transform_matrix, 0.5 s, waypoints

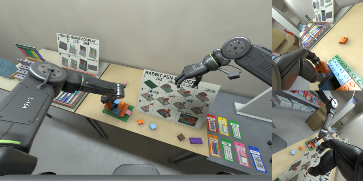R 449 -223 332, 0 0 -100, 7 100 0, 51, tips 13 8 105, 20 71 105, 6 71 105, -8 34 55, -18 33 50. L 525 179 78, -1 0 -100, -38 -93 0, 26, tips 12 -19 105, 21 -57 105, 6 -58 105, -8 -36 47, -18 -35 43. Base. Head 0 52. Camera 130 -1 702, 62 0 -79, 0 -100 0
right matrix: -0.997 0.073 -0.002 0.449 0.073 0.997 0.001 -0.223 0.002 0.001 -1.000 0.332; gripper: 0.051; thumb: 0.013 0.008 0.105; index: 0.020 0.071 0.105; middle: 0.006 0.071 0.105; ring: -0.008 0.034 0.055; little: -0.018 0.033 0.050
left matrix: 0.926 -0.378 -0.007 0.525 -0.378 -0.926 0.004 0.179 -0.008 -0.001 -1.000 0.078; gripper: 0.026; thumb: 0.012 -0.019 0.105; index: 0.021 -0.057 0.105; middle: 0.006 -0.058 0.105; ring: -0.008 -0.036 0.047; little: -0.018 -0.035 0.043
base: 0.000 0.000 0.000
head: 0.000 0.900

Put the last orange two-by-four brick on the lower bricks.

right matrix: -0.997 0.073 -0.002 0.449 0.073 0.997 0.000 -0.223 0.002 0.000 -1.000 0.332; gripper: 0.052; index: 0.020 0.072 0.105; ring: -0.008 0.034 0.056; little: -0.018 0.033 0.049
left matrix: 0.930 -0.367 -0.010 0.525 -0.366 -0.930 0.004 0.175 -0.011 -0.001 -1.000 0.057; gripper: 0.012; thumb: 0.014 -0.038 0.100; index: 0.019 -0.047 0.103; middle: 0.005 -0.049 0.102
head: 0.003 0.903
